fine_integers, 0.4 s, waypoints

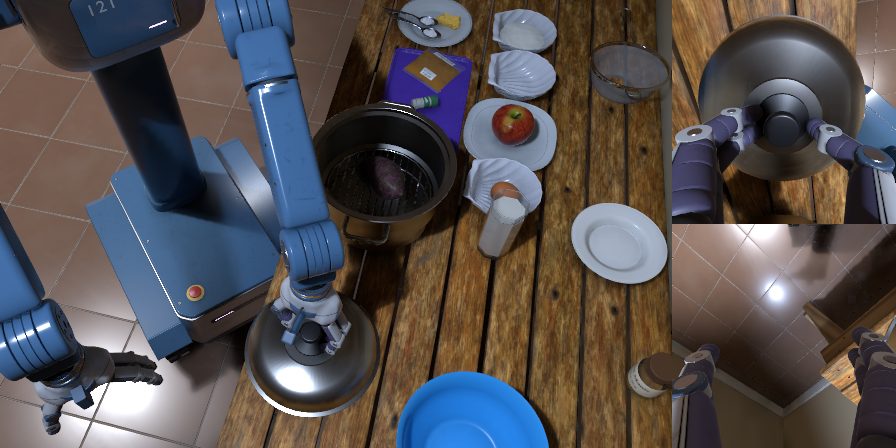R 638 -285 122, 0 0 -100, 0 100 0, 126, tips 0 -75 146, 12 74 147, -12 74 147. L 686 23 68, 6 -9 -99, -83 -56 0, 43, tips 0 31 145, 12 -29 147, -12 -30 147. Camera 1016 -123 982, -45 27 -85, 52 85 -1
63774,-28468,12248,21,-31379,-20,12610,0,-7488,14559,1151,7362,14674,-1152,7362,14674,68562,2331,6751,27227,-14526,1433,4300,0,3068,14541,1151,-2915,14681,-1152,-2969,14693

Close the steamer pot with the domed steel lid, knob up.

63792,-28466,12235,25,-31379,-23,12610,0,-7487,14560,1151,7360,14675,-1152,7360,14675,68715,2279,6874,27232,-14522,1431,3207,0,2568,14541,1151,-2415,14681,-1152,-2369,14693
